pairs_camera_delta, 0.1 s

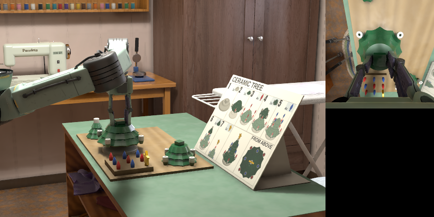R -149 37 1746, 1 98 22, 94 -8 34, 42. Base. Camera 535, 0 -98 -22

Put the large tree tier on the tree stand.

position x=-1 y=-5 z=-1
